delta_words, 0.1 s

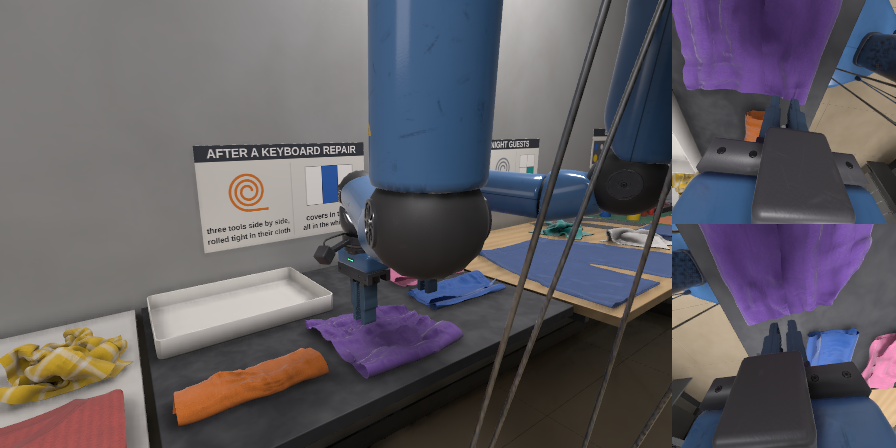R 189 291 734, 1 100 -1, -51 1 86, 12. L 42 291 605, 1 100 -1, 51 -1 -86, 14. Base. Camera 388, -1 20 98, 100 4 0

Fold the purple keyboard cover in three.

R up 1 away 1 tipaway 0 L away 1 tipaway 1 close 3 B500500500
